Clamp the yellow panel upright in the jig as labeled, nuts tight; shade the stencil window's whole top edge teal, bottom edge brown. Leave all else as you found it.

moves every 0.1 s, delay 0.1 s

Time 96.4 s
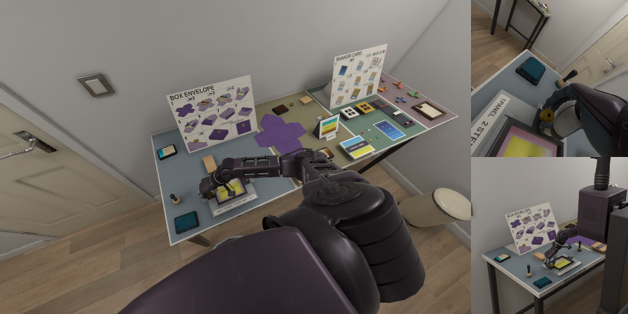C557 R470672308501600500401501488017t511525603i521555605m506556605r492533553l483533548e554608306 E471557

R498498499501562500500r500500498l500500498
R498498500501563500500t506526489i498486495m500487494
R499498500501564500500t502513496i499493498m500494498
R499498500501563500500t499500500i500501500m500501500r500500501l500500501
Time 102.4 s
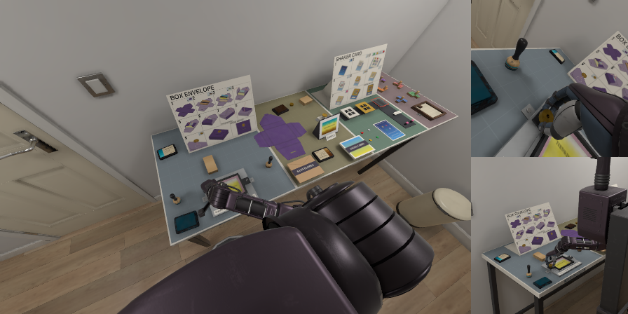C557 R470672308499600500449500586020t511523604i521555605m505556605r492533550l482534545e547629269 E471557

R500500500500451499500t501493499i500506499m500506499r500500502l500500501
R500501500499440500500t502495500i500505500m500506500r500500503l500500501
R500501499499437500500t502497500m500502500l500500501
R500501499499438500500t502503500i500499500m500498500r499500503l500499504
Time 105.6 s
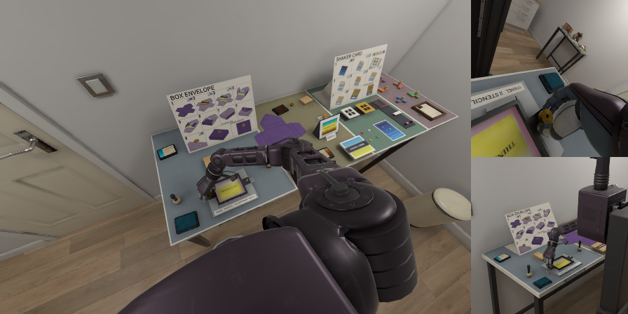C557 R470672308500600500432500427022t513521605i520556606m505557605r492534556l482533550e544604314 E471557

hold
R499499499t501521493l500500498
Rt501519494r500500498l500500498
R499499499500510499500t500518494i499489497m500491497r500500498
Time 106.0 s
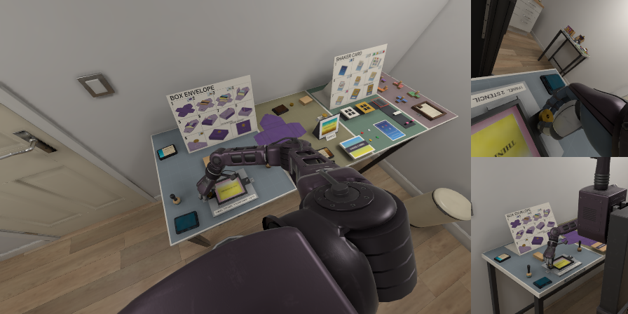C557 R470672308500600500432500426018t514524604i520554605m504555605r492534553l482533548e543604314 E471557

R500500499501532499500t500517494i499491497r500500498l501500498
R500499498501550500500t500515496i499492498m501493498r500500498e534509482
R500499498500558501500r500500498l500501498e535520469
R499499498500560501500t503516495m500492497r500500498
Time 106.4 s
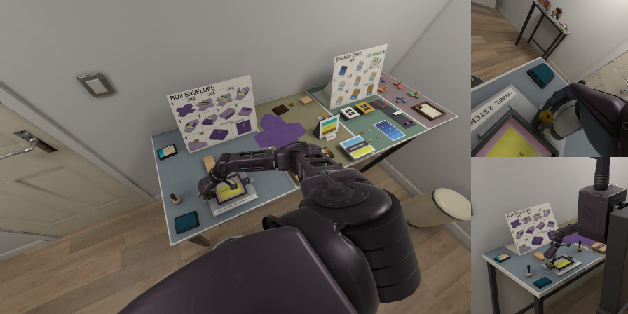C557 R470672308501600500407501463018t511523604i520554605m505555605r492534550l483533545e550605311 E471557

R499500499500561500500r500501498
R499499499501561500500t505514496i499493498m500493497l500501499
R499499500501563500500t504512496i499494498l500501499
R500499500501563500500t502507498i499496499m500496498l500500499
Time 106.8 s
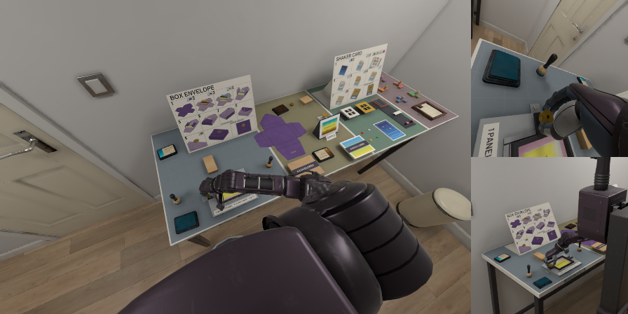C557 R470672308500600500409500542018t511523604i520554605m505555605r492535548l482534544e557618292 E471557

R500499500501563500500t500501500i500499500m499499500l500499500
R500499499501546499500t499499500i500502500m499502500r500499501
R500500499500503499500t499497500i500504500m500504500l500500501
R500501500500463499500t500495500i500507500m500506500l500500501
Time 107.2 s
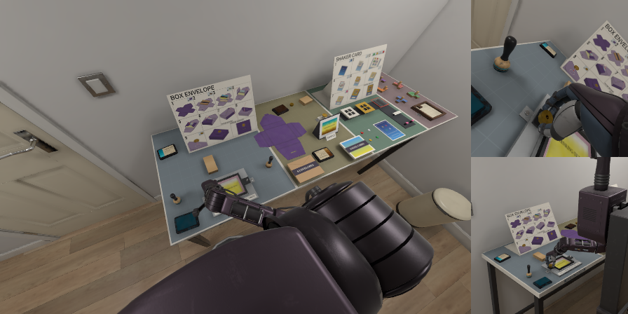C557 R470671308499600500457500590022t511522604i521555606m505557606r492534549l482534544e546630268 E471557

R501501501500442499500t501495500i499506500r500500503l500500501
R501501500500438500500t502497500m500502500l501499504
R500501499499437500500i500501500r500499503
R499500499499438500500t501506500i500494500m501494500r500500504l500499505
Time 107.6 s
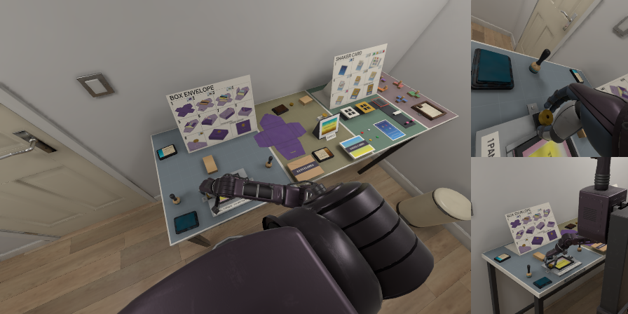C557 R469672308500600501407500538032t512517604i520561606m505562606r492534551l482533546e555622285 E471557

R500500501500440500500l500500503
R501500502500441500500i500494500m500495500
R500499501499440500500t500501500i500496500m500496500
R499498500499452500500t501509498i499494499m500494498
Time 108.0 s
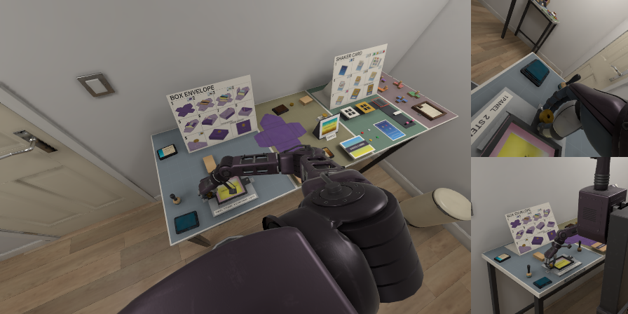C557 R470672308500600501409501460022t513522604i520556606m505557606r492534555l482533550e553606309 E471557

R499499499499492500500t502522492i498487496m500488495r500500498l500500498
R500499498500533500500t503532485i498484493m499485492e522507486
R500499498500555500500t501523492i498489496m499491496r500500497l501500498e534519470
R499498497500559501500t502516495i498492497m499493497l501501498
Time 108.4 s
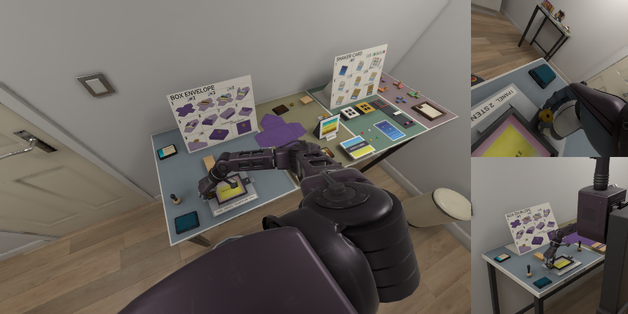C557 R470672308501600500408501460017t512525604i521554605m505555605r492534553l482533548e550604311 E472557

R498498498500561501500i498491497m500491496r500500498
R498498499500561501500t504517494r500500498l500500498
R498498500501563500500r500500498l500500498
R499498500501563500500t503512497i499494499m500494498l500500499
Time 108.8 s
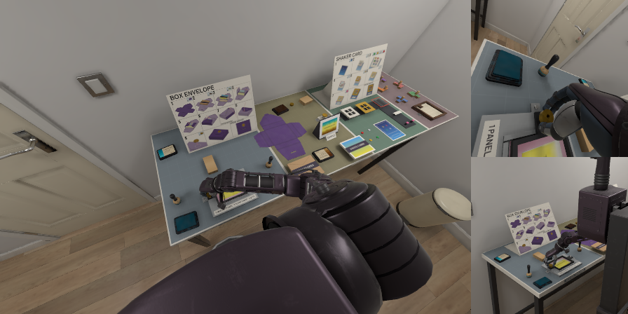C557 R470672308500600499407500538018t511524604i520554605m505555605r492534551l483534546e557617293 E471557

R499498500501564500500t501504499i500498499m500498499r500500501l500500501
R500498500501552500500t499499500i500501500m500501500
R500499500501512499500t499497500i500503500m500504500
R499500500501469499500t500494500i499505500m500505500
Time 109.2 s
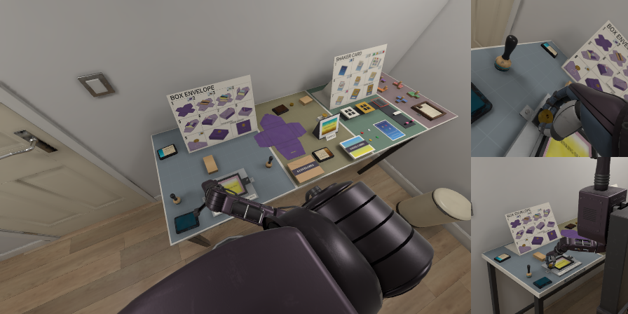C557 R470672308499600500458500591021t511522604i520556605m505557605r492534551l482533547e546630268 E471557

R500500500500444500500t501494500i499505500m500505500r500500502l500500501
R500500500500439500500t501496500m500502500
R500500499500438500500t501499500l500499502
R499501499499438500500t501505500i500495500m500495500r499500503l500499503
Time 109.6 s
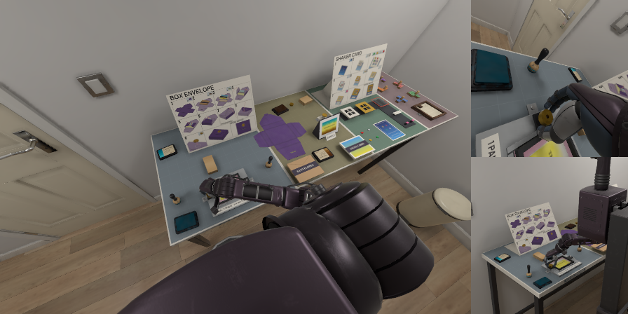C557 R469672308500600501409500541032t512517604i519561605m505561605r492533553l482533548e555622284 E471557

R499500500499440500500
R500499502499441500500m500495500
R500499501500440500500t500504500i500496500m500496500
R499499500499446500500m501500500
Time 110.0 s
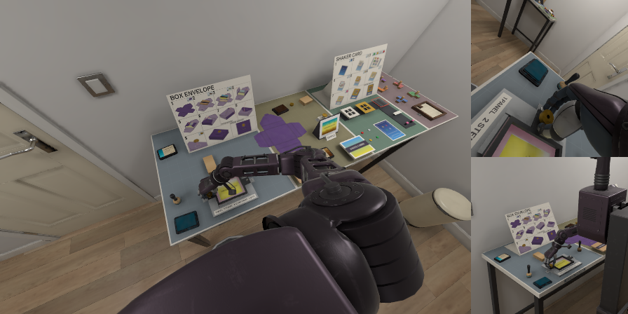C557 R470672308501600501407501463023t512521604i520557606m505557605r491533556l482532550e553607308 E471557

R499499499499483500500t501505499i500495499m500497499l500500499
R499499499499527500500t502519494i499489497m500490496r500500498l501500498
R500499498500554500500t503528488i498486494m499486493e534516473
R500499497500559501500m500487494r500500497l501500498
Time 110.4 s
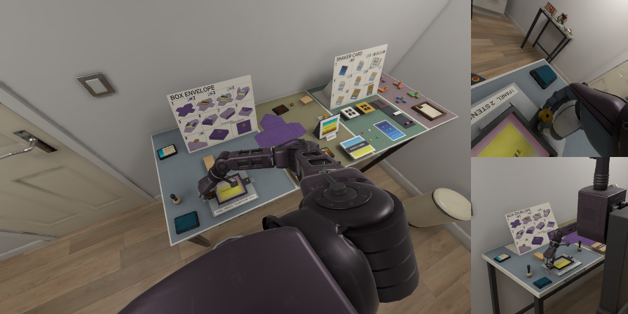C557 R470672308501600500410501457018t513524604i520555606m505555605r491533555l482532549e549604312 E472557

R499499497500559501500t504528488i497484494m500485494l501500498e521537446
R498498498501561501500t504526489i498484495m500485494r500500498l501500498
R498498499501562500500i498485495m499486494r500500498l500500498
R499498499501563500500t504520493i498489497m499489496
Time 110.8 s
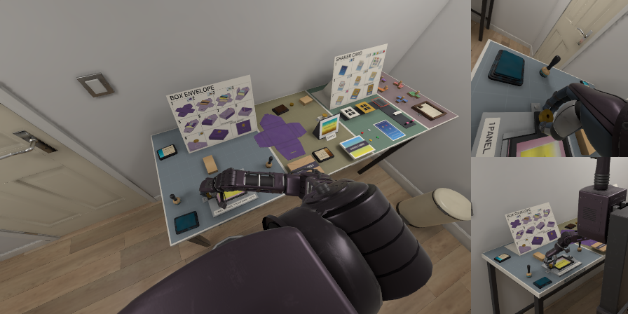C557 R470672308500600500406500534017t511524604i520554605m505555605r491533552l483533547e557616293 E471557

R499498500501563500500t502508498i499496499m500496499r500501500l501500500
R500498500501558500500t500499500i499501500m501501500r500500501l500500501e459525440
R500499500501522499500t500497500i500503500m501503500
R499499499500477499500t500496500i499505500m500505500l500500501
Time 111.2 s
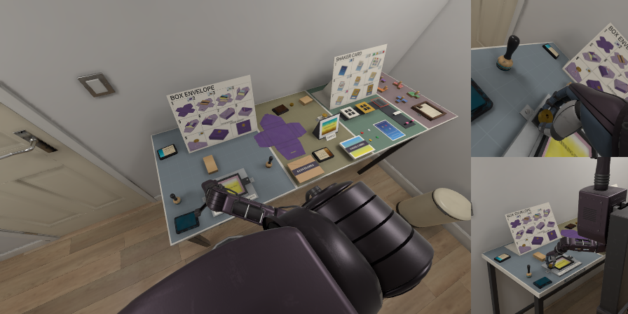C557 R470672308499600500458500591021t511523604i520556606m505556606r492533552l482533547e547629268 E471557

R500500500500447500500t501494500i499506499m500505499r500500502l500500501
R500501500500438500500i500504499l500500501
R500501499500437500500t501498500i500502500m500501500l500500501
R499500499499438499500t501505500i500497500m500496500r500501502l500500502
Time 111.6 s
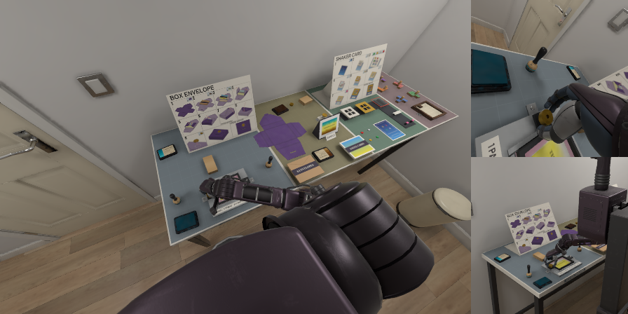C557 R469672308500600501411500545031t512517604i520561605m505562605r492533554l482533548e555623282 E471557

R499500500499440499500
R500499502499441500500i500496500m500495500
R500499501499440500500t500503500i500496500m500495500
R499499500499441500500t500498500
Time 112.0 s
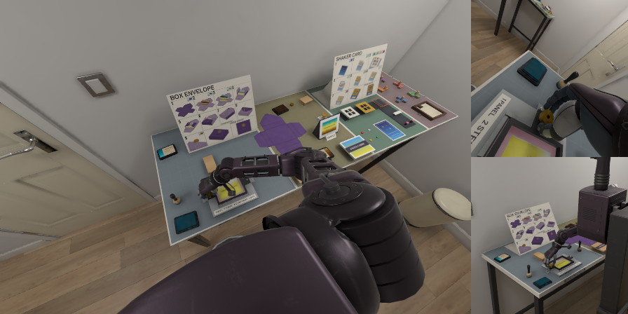C557 R470672308501600501406501466023t513522604i520558605m505557605r492534555l482533550e554607307 E471557

R498499499499457501500t500502500i500499500m500498499
R499498498499478501500t501516495i499493498m500493497r500500498l501500499
Rt503529489i499488496m499488494l501500498
Rt502526490m499489495r500500497
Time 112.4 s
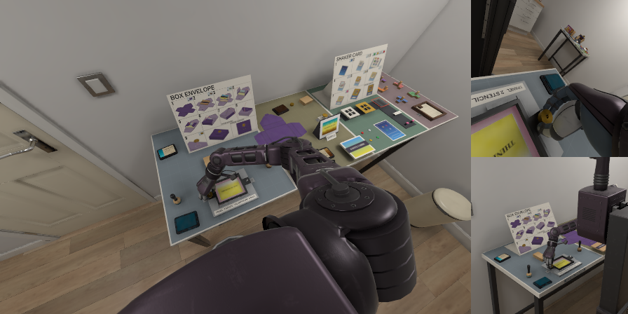C557 R470672308500600500433500426020t513523604i520555605m505555605r492534555l482533549e544603314 E472557

Rt503527489i498488496m499487494l501500498
R499499498500509499500t504530486i498486495m500485493r500500498l501500498
R499499498500530499500r500500498
R499499498500550500500t503528487i498487495m500487494r500500498l500500498
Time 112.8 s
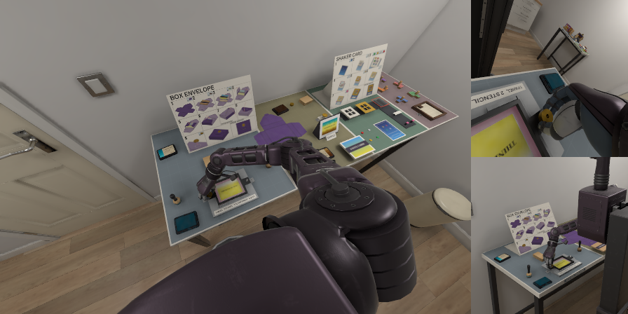C557 R470672308501600500427500431017t513525604i520555605m504555604r492534552l483533547e544603314 E471557

R499499497500558501500t503526489i498488496m500488495r500500498l500500498e536520468
R499499497500559501500t503522491i498490497m500489496r500500498
R498499498501560500500t503521492i498491497m501490496r500500498l500501498
R498499499501562500500t504519493i498492497m500491496r500501498
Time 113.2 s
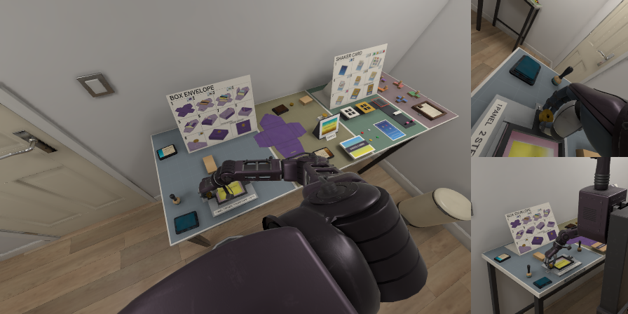C557 R470672308501600499400501500018t511525604i520555605m505555605r492534550l483533545e555610304 E471557

R498499499501563501500t504517494i498493498
R499499500501563501500t503512497i499496499m500494498
R499498500501563500500t501503500i500499500m500499500r500499501
R500499500501549499500t500499500i500501500m500501500l500499501
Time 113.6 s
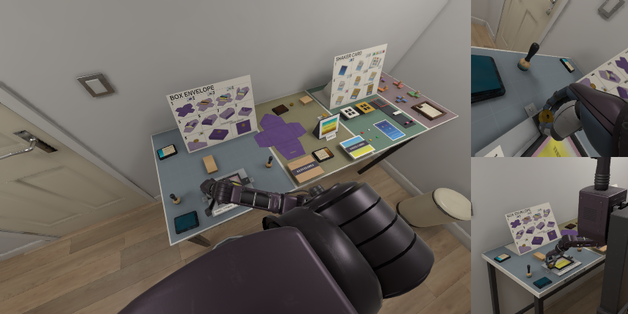C557 R469672308499600499433500574019t511524604i519555605m505555605r492535548l482534543e553625279 E471557

R500499500501508499500t500497500i500503500m500504500
R500500500501466499500t500494500i500505500m500505500r500500501
R501500501501443500500t501494500i500506500m501505500r500500502l500500502
R501500500500439500500t501496500i500503500m500502500r500501504l500500503
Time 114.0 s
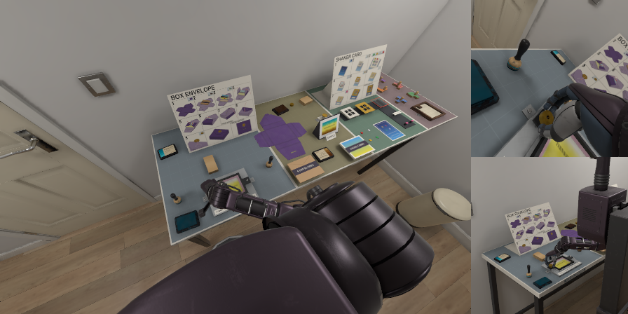C557 R470672308500600500432500574027t511519604i520559605m505560605r492533549l482533544e550628272 E472557

R499500499499437500500t501499500l500499503
R499500499499438500500t501505500i500497500m500495500r499500505l500500504
R500500501499439500500
R501500502499441500500i500497500m500495500r500500502
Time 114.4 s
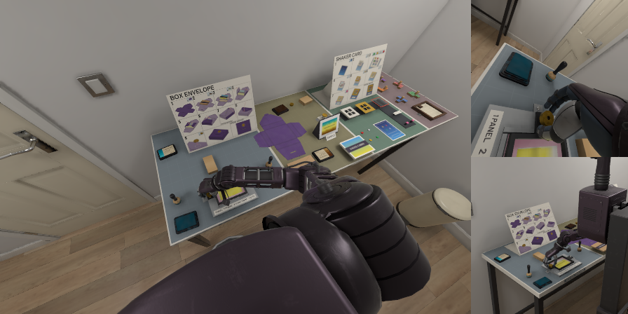C557 R470672307501600500400501499028t512519604i520560605m505560605r492534554l482532549e557614298 E471557

R500499502500440500500t500504500i500497500m500495500
R498498500499449501500i500497501m500499500
R498498499499488501500t500503500i500497500
R499499498499530500500t501500500i500501500m500498499
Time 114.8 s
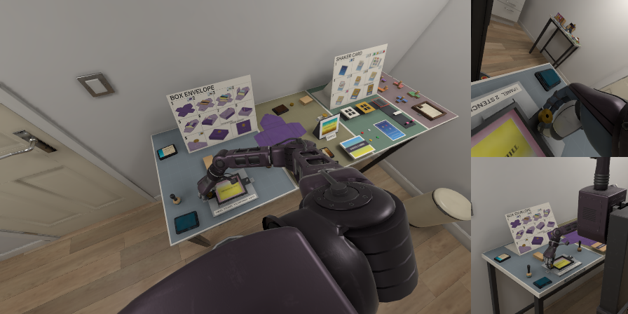C557 R470672308500600500425500434022t513522604i520557605m505557606r492534556l482533550e547604313 E471557

R501499497500554500500t501514496i499495498m500492497r500500499l500500499e533517472
R500499497500558500500t502522493i499490497m500488496r500500497l501500498
R499500498500560500500t503525490i499488496m500486494
R498499498501562500500t505527489i498487496m499484493l501501498e508542436
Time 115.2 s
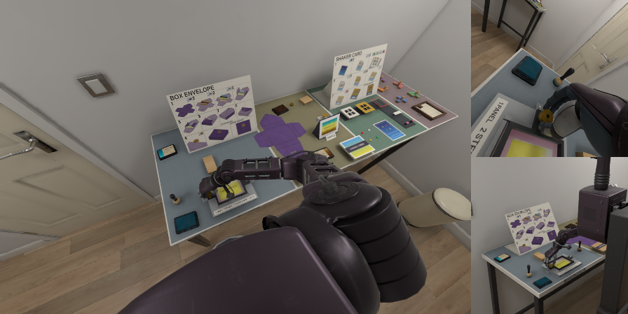C557 R470672308501600499400501496019t511524604i520556605m505556605r492534554l482533548e555609305 E471557

R498499499501563501500t505528488m499484493r500500498l501500498
R499499500501563500500t504523491i498491497m499487495l500500499
R499499500501563500500t501508498i500497499m501496499r500500499
R499499500501555499500t499499500i501501500m501502500r500500501l500500501
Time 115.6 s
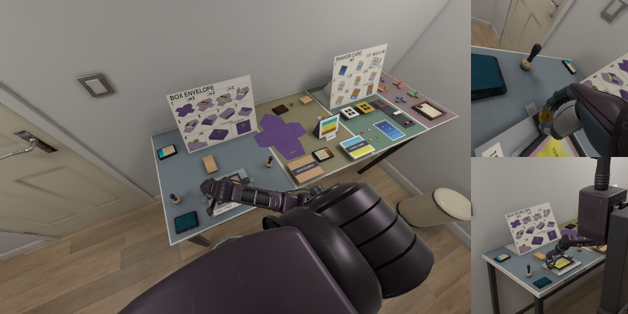C557 R470672308500600499430501571018t512524604i520555605m505555605r492534552l483533547e554625280 E471557

R500499500501516499500t499497500i501503500m501504500
R499500500501473499500t500496500i500504500m500504500l500500501e521489528
R500500501501446500500
R501501500500438500500i500501500
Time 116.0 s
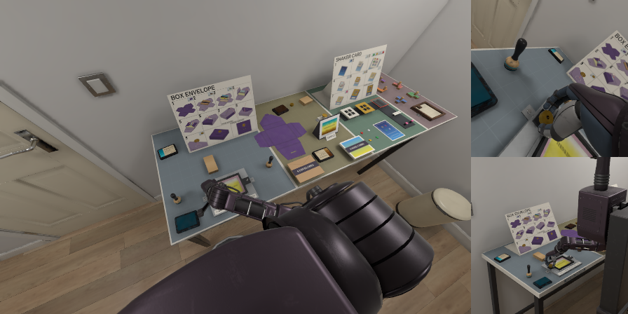C557 R470672308500600500435500576026t511521604i520559605m506559606r492534553l482533547e549629271 E472557

R500500499499437500500t501498500m500501499r500500501l500500501
R499500499499438500500t501505500i500497500m500494499r500500503l500500503
R499500500499439500500
R500500502500441500500i499497500m500495500
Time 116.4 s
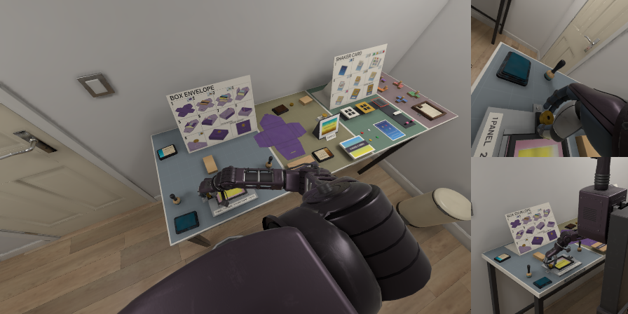C557 R470672307501600500400501503024t512521604i520558605m506558605r492534555l482533549e557615297 E471557

R500499502500440500500t500499500i500497500m500501500
R499499501499444500500t500505499i499499500m499497499
R499499499499479501500t502519494i499492498m499490496r499500498l500500498
R499499499499523500500t504532486i498486495m499484493
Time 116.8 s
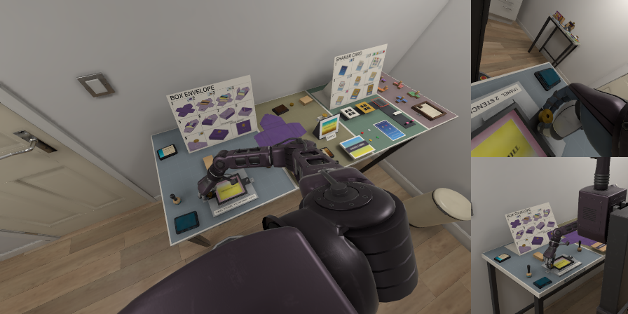C557 R470672308501600500425501434021t513523604i520556605m505556605r492534556l482533550e547603313 E471557

R500499497500552500500t504535483i498483494m499484493r500500497l501500498e533516474
R499498497500558500500m499484493l501500498e531529459
R498498497500560501500t503532485m500484493r500500498
R497498498501561501500t504529487i498486495m501485494r500500498l500500498
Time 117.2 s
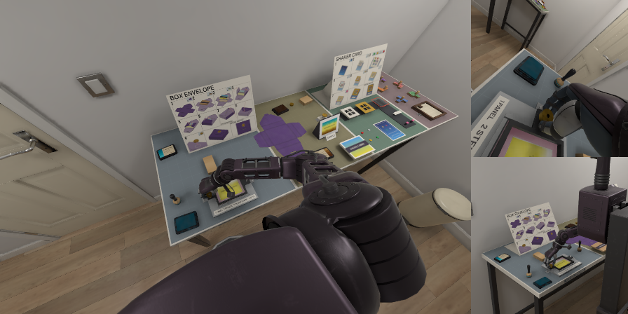C557 R470672308501600499400501492017t512526604i520555605m503555605r492534553l483533548e554609305 E471557

R497498499501563501500t504525489i498488496m501487495r500500498l500500498
R498498500501563500500t504520492i498492497m500490496
R499498500501563500500t502509497i499497499m500496498l501500500
R499498500501559499500t500499500i500501500m500501500r500500501l500500501
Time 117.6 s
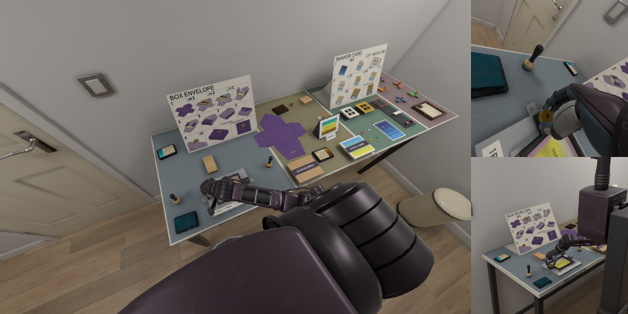C557 R470672308500600499427500568018t511525604i520555605m505555605r492534551l482533546e554624281 E471557

R499499500501526500500t500498500i500502500m500503500
R499499500501481499500t500496500i500504500m500504500l500500501e514492520
R500500501501449499500t501493500i500507500m500506500r500500502l500500501
R501501501500439499500i500504500l500500501
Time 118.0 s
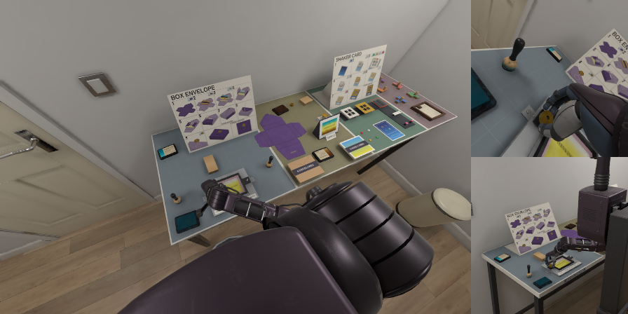C557 R470672309500600501438500578025t511521604i521558605m505559605r492534552l482533547e549629270 E472557

R500501499499438500500t501497500m500501500l500500501
R499500498499438500500t501504501i499497501m501496500r500500503l500500503
R499500499499440500500i499496501m501495500
R500500501499440500500t501505500i500496500m500495500
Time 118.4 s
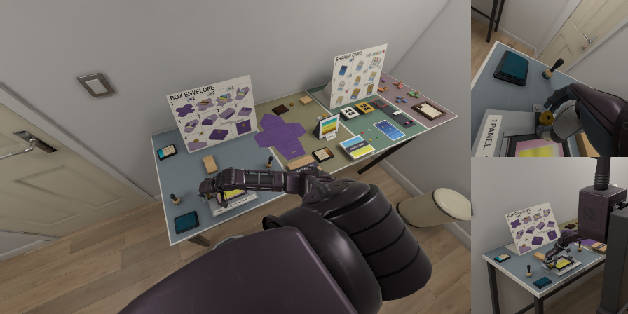C557 R469672307500600501400500508029t512518605i520560605m505560605r492533555l482533549e557616295 E471557

R501500502499440500500t500505500i500494500m500495500
R500499502499439500500t500507498i500496499m500497499r500500499
R498498499499455500500t502519494i499491498m500491497r500500498l500500498
R498498498499476500500t503530486i498484494m499485493r500500497
